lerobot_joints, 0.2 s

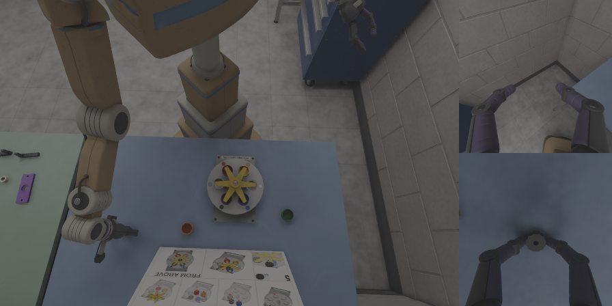R joints 15 20 52 51 0 -76 86, 253 -610 818, 0 0 -100, -78 -63 0, 32, tips 0 -24 146, 0 25 147. L joints -18 0 10 140 1 -70 94, 383 357 1089, 77 17 -61, 21 -98 0, 69, tips 0 43 146, 0 -42 147. Torso joints 686. Base. Camera 510 -361 1630, -26 24 -94, 68 73 0
{"right_j1.pos": 14.9, "right_j2.pos": 20.0, "right_j3.pos": 52.4, "right_j4.pos": 51.2, "right_j5.pos": -0.3, "right_j6.pos": -75.8, "right_j7.pos": 86.1, "right_grip.pos": 25, "right_thumb_x.pos": 0.0, "right_thumb_y.pos": -23.5, "right_thumb_z.pos": 146.1, "right_index_x.pos": 0.0, "right_index_y.pos": 24.7, "right_index_z.pos": 146.9, "left_j1.pos": -17.5, "left_j2.pos": 0.4, "left_j3.pos": 9.6, "left_j4.pos": 139.7, "left_j5.pos": 1.0, "left_j6.pos": -70.2, "left_j7.pos": 93.8, "left_grip.pos": 55, "left_thumb_x.pos": 0.0, "left_thumb_y.pos": 43.1, "left_thumb_z.pos": 146.2, "left_index_x.pos": 0.0, "left_index_y.pos": -42.4, "left_index_z.pos": 146.8, "t1.pos": 686.2, "forward.pos": 0.0, "left.pos": 0.0, "turn_left.pos": 0.0}

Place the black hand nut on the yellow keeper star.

{"right_j1.pos": 14.9, "right_j2.pos": 20.0, "right_j3.pos": 52.4, "right_j4.pos": 51.2, "right_j5.pos": -0.3, "right_j6.pos": -75.7, "right_j7.pos": 86.1, "right_grip.pos": 12, "right_thumb_x.pos": 0.0, "right_thumb_y.pos": -15.7, "right_thumb_z.pos": 143.3, "right_index_x.pos": 0.0, "right_index_y.pos": 12.1, "right_index_z.pos": 142.6, "left_j1.pos": -17.5, "left_j2.pos": 0.4, "left_j3.pos": 9.6, "left_j4.pos": 139.7, "left_j5.pos": 1.0, "left_j6.pos": -70.2, "left_j7.pos": 93.8, "left_grip.pos": 55, "left_thumb_x.pos": 0.0, "left_thumb_y.pos": 43.8, "left_thumb_z.pos": 146.0, "left_index_x.pos": 0.0, "left_index_y.pos": -42.7, "left_index_z.pos": 146.9, "t1.pos": 686.2, "forward.pos": 0.0, "left.pos": 0.0, "turn_left.pos": 0.0}
